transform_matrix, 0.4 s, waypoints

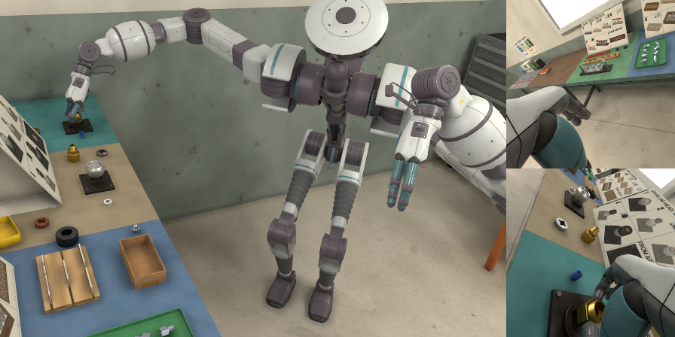R 304 -927 840, 7 -23 -97, 96 29 0, 18, tips 25 31 133, 26 84 135, 9 56 79. L 619 256 1081, 0 0 -100, -100 0 0, 119, tips 21 14 152, 30 -130 154, 6 -130 154. Base. Camera 1646 207 1675, -82 -25 -52, -34 94 8
right matrix: -0.284 0.956 0.070 0.304 0.928 0.292 -0.232 -0.927 -0.243 -0.001 -0.970 0.840; gripper: 0.018; thumb: 0.025 0.031 0.133; index: 0.026 0.084 0.135; middle: 0.009 0.056 0.079
left matrix: 0.000 -1.000 0.000 0.619 -1.000 0.000 0.000 0.256 0.000 0.000 -1.000 1.081; gripper: 0.119; thumb: 0.021 0.014 0.152; index: 0.030 -0.130 0.154; middle: 0.006 -0.130 0.154
base: 0.000 0.000 0.000

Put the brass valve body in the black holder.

right matrix: -0.266 0.961 0.069 0.299 0.935 0.275 -0.225 -0.930 -0.235 0.004 -0.972 0.836; gripper: 0.003; thumb: 0.025 0.043 0.129; index: 0.028 0.072 0.130
left matrix: 0.001 -1.000 0.000 0.619 -1.000 -0.001 0.000 0.256 0.000 0.000 -1.000 1.081
base: 0.000 0.000 0.001
